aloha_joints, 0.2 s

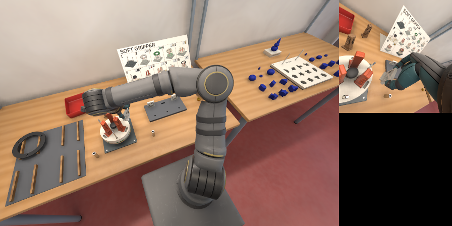R joints 36 45 98 115 -80 93 115, 413 168 181, 1 0 -100, 82 -57 1, 23, tips 13 14 104, 13 62 105, 5 38 53. Torso joints 523. Base. Camera 8 131 662, 55 -23 -80, -38 -93 0
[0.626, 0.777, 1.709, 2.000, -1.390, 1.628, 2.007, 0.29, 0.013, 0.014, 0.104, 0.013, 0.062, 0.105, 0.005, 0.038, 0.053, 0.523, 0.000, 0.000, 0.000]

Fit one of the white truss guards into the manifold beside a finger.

[0.548, 0.805, 1.645, 2.059, -1.436, 1.567, 2.047, 0.09, 0.013, 0.024, 0.102, 0.014, 0.052, 0.103, 0.005, 0.038, 0.053, 0.523, 0.000, 0.000, 0.000]
